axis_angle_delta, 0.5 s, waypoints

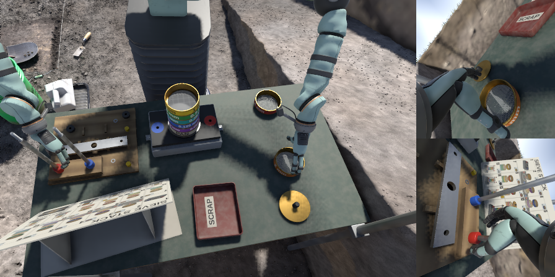R 557 -353 797, 28 -22 -93, 60 80 0, 55, tips 13 6 104, 17 74 105, 4 73 105. L 556 423 787, 0 -1 -100, -100 4 0, 81, tips 13 25 94, 18 -104 95, 4 -105 96. Base. Camera 900 89 1587, -46 6 -89, 4 100 4

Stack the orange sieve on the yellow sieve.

right position: 0.0 0.0 0.0; thumb: 0.0 0.0 0.0; index: 0.0 0.0 0.0; middle: 0.0 -0.1 0.0
left position: 0.6 1.3 -0.4; rotation: 0.83 -0.55 0.05 0.6; thumb: 0.0 -0.1 0.0; index: 0.0 0.0 0.0; middle: 0.0 0.0 0.0
base: 0.0 0.0 0.0
